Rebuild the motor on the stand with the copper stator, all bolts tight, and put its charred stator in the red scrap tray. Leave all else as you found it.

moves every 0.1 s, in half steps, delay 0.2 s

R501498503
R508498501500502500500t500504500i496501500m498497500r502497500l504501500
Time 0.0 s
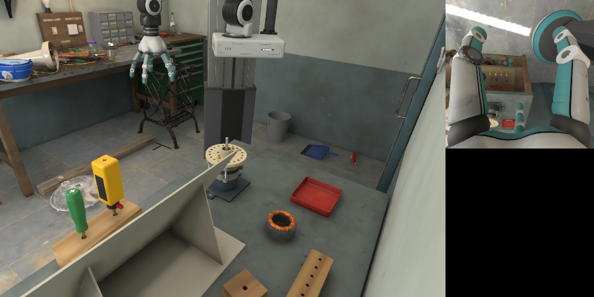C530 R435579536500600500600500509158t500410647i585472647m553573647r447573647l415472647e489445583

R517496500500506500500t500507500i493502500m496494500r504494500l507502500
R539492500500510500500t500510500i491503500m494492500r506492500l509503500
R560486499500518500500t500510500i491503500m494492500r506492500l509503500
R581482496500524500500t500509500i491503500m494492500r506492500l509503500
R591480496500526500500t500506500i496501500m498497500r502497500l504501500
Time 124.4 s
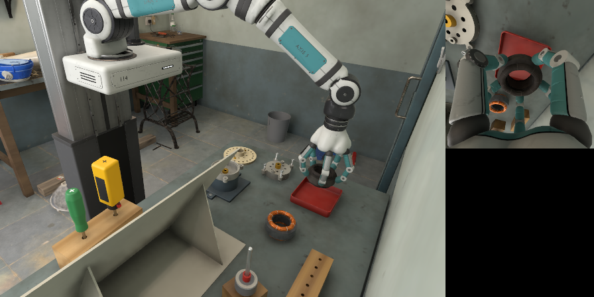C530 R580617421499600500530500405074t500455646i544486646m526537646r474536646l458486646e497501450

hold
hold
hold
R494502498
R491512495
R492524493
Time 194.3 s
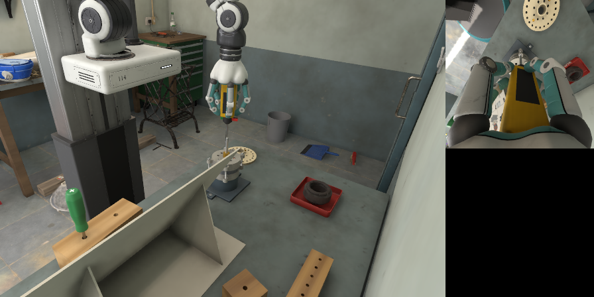C530 R508579446499600500566501425039t500471646i526491646m518522646r485522646l474491646e444440468

R497504501500496500500
R498498499498494499500
R498492499500492500500
R498488499500486500500
R496486499500482500500
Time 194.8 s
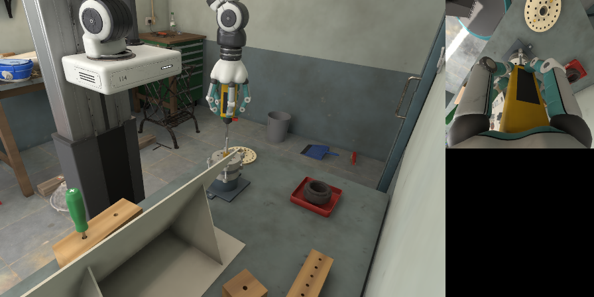C530 R508579447499600500570501429039t500472646i526491646m517522646r484521646l474490646e444440468

R496486499500486500500i462512472l538515471
R494484498500492500500
R490480492
R482480480
R467486458
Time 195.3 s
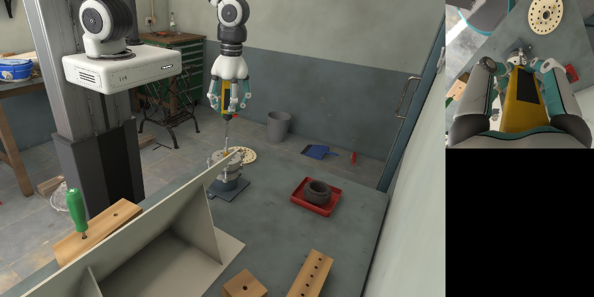C530 R507575446499600500577501436039t500472646i526491646m517522646r484521646l474490646e441439469

R458492435m476465470r525468471l538516471
R473496419
R498498414
R525498422498498499500
R537498437
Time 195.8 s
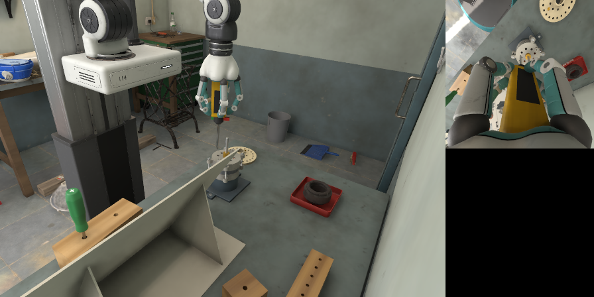C530 R501573429499600500577501436039t500472646i526491646m517522646r485521646l474490646e439439464

R527502461
R513506482
hold
Ri461511471l537516471
hold
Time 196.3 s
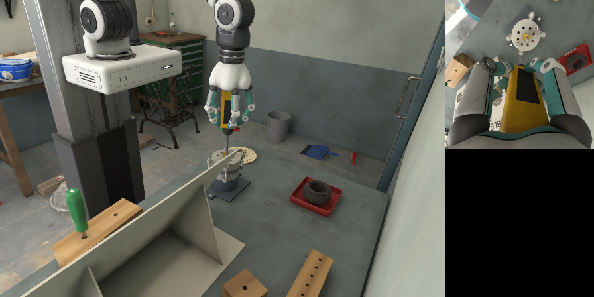C530 R508575419499600500578500437039t500472646i526491646m517522646r485521646l474490646e445442459

R498498499
hold
hold
hold
R496502500
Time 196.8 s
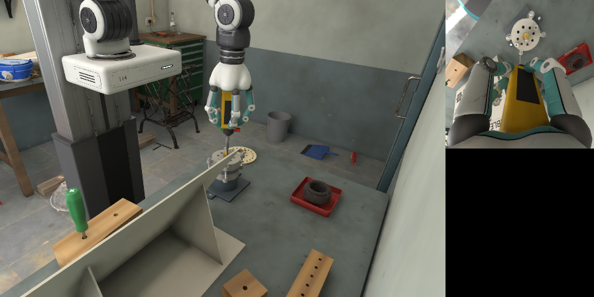C530 R508575419499600499578500437039t500471646i526491646m517522646r485521646l474491646e445442459

R497510501502502501500
R497512501
R498510499
R498510499
R496514499
R496518500
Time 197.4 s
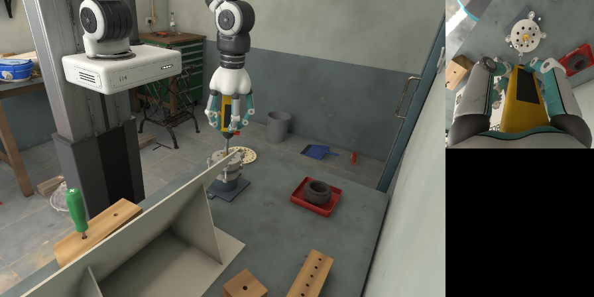C530 R508578419499600500577501436039t500471646i526491646m517522646r485521646l474491646e447443458

R497524501
R497526501i462513472m474466470r524467471l538514472
hold
hold
hold
